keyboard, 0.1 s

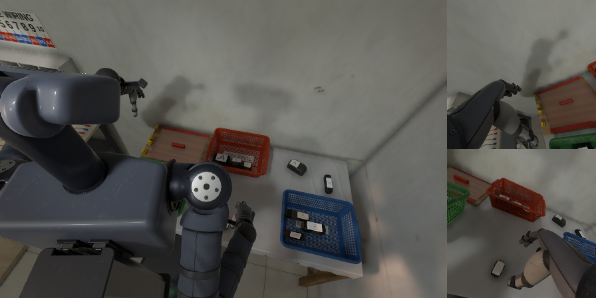R 67 908 309, -22 97 9, 38 0 93, 76, tips 15 1 125, 24 92 126, 7 92 126, -10 40 66, -21 39 59. L -352 612 688, 0 100 0, 1 0 -100, 96, tips 15 12 123, 21 -106 124, 4 -106 125, -13 -107 122, -28 -104 102. Base. Camera 1780, 1 80 60, 100 -2 0

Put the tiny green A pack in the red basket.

R> a6 f12
